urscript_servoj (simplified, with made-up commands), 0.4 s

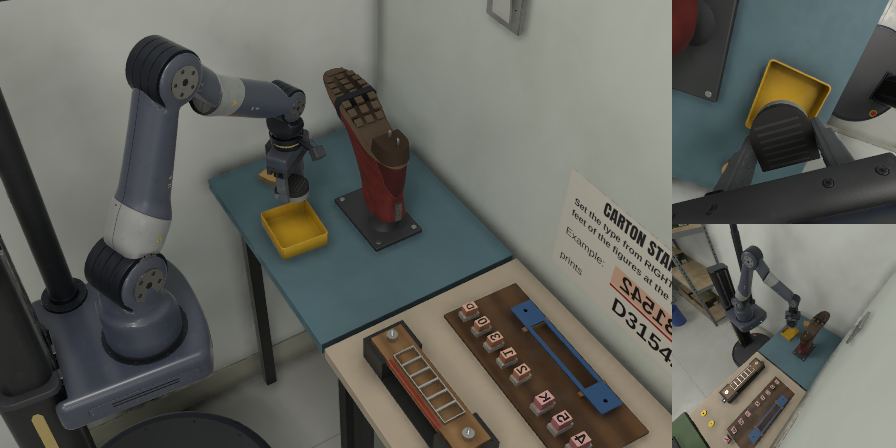R joints -26 32 93 0 56 -105, 446 184 142, 1 0 -100, -75 -66 0, 60. Torso joints 558. Base. Camera 3 -1059 1342, 28 65 -71, 90 -43 -3
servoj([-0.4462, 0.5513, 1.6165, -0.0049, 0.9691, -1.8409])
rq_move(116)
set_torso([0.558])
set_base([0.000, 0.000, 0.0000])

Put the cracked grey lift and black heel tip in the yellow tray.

servoj([-0.4591, 0.6877, 1.6769, -0.0105, 0.7716, -1.9602])
rq_move(139)
